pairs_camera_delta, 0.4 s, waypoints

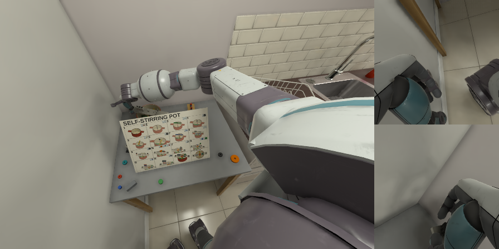R -401 -105 912, -5 59 81, -58 -67 46, 18, tips 24 31 133, 26 85 135, 8 54 93. L -201 748 644, 27 84 47, 53 28 -80, 30, tips 21 -33 153, 30 -83 154, 6 -83 155. Base. Head -36 51. Camera 1532, 0 -63 -78

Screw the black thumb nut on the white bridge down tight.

R: position x=+0 y=-4 z=+2 rotation rx=+0.5 ry=-1.5 rz=-1.2 grip=+1 thumb thumb_x=+0 thumb_y=-1 thumb_z=+1 index index_x=+0 index_y=+0 index_z=+0 middle middle_x=+0 middle_y=+0 middle_z=-1 | L: position x=+1 y=+1 z=+0 rotation rx=-0.2 ry=+0.0 rz=+0.0 grip=+1 thumb thumb_x=+0 thumb_y=+0 thumb_z=+0 index index_x=+0 index_y=-1 index_z=+0 middle middle_x=+0 middle_y=+0 middle_z=+0 | base forward=+0 left=-1 turn_left=+0.0 | head pan=+0.8 tilt=+0.0
